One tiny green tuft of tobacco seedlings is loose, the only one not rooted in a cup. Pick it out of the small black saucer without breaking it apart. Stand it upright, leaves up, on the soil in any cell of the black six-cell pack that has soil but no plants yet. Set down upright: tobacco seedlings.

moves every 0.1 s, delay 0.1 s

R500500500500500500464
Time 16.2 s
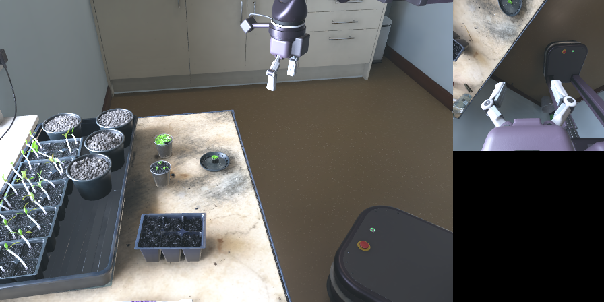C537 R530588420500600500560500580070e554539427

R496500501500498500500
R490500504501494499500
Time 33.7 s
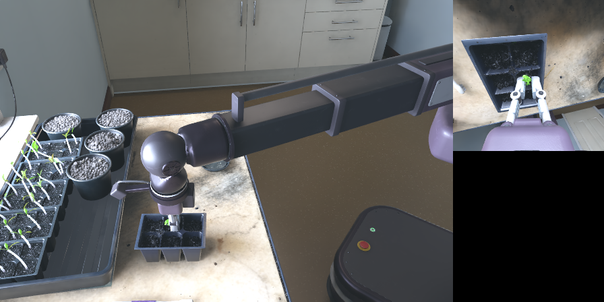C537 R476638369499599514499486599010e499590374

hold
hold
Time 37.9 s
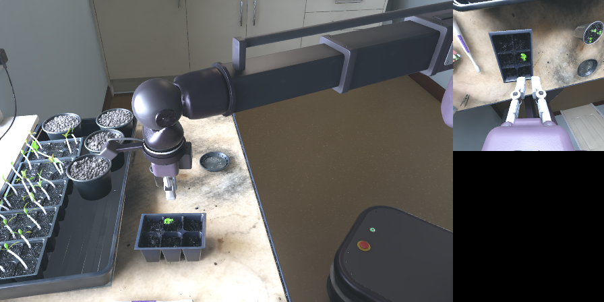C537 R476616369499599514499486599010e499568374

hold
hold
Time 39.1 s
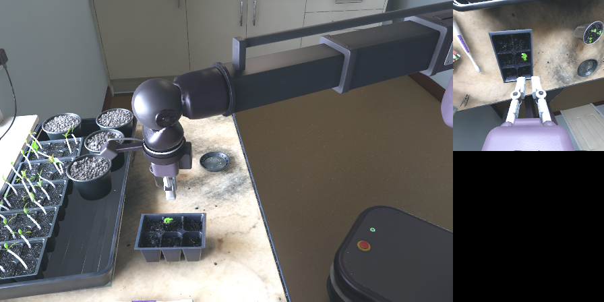C537 R476616369499599514499486599010e499568374

hold
hold
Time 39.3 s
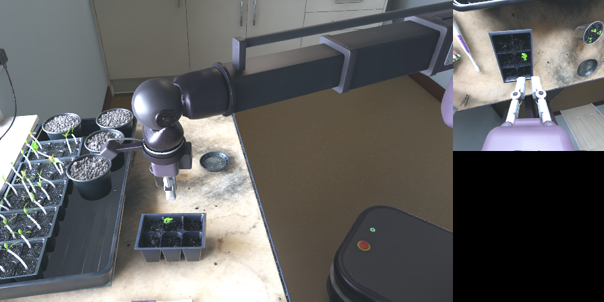C537 R476616369499599514499486599010e499568374

hold
hold
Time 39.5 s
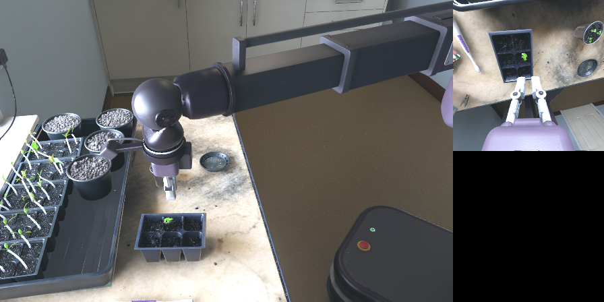C537 R476616369499599514499486599010e499568374

hold
hold
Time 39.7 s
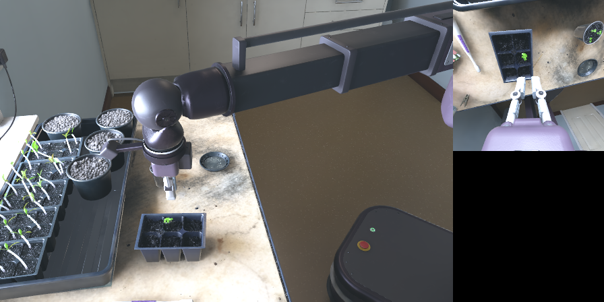C537 R476616369499599514499486599010e499568374

hold
hold
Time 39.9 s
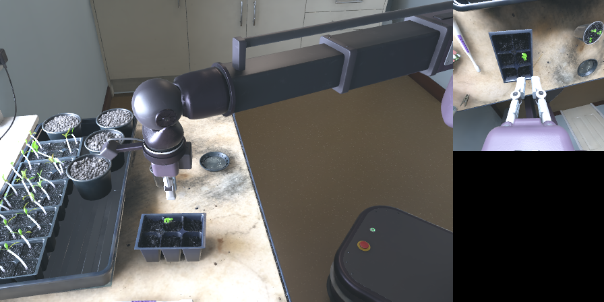C537 R476616369499599514499486599010e499568374

hold
hold
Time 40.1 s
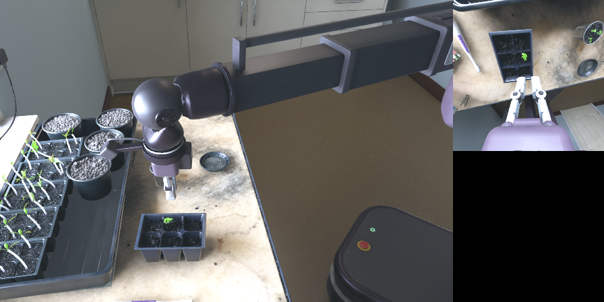C537 R476616369499599514499486599010e499568374

hold
hold
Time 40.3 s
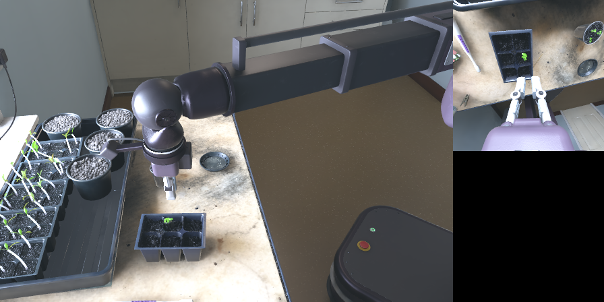C537 R476616369499599514499486599010e499568374

hold
hold
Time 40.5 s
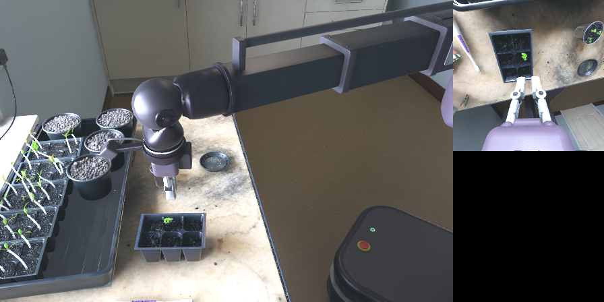C537 R476616369499599514499486599010e499568374

hold
hold
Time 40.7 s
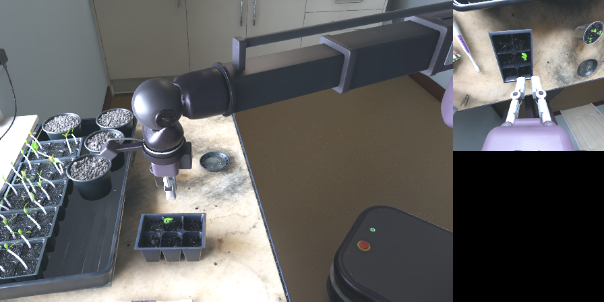C537 R476616369499599514499486599010e499568374

hold
hold
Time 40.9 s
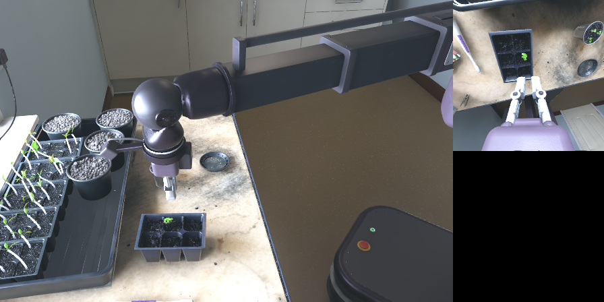C537 R476616369499599514499486599010e499568374

hold
hold
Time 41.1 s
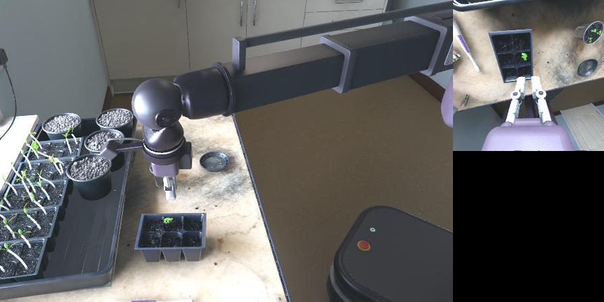C537 R476616369499599514499486599010e499568374

done
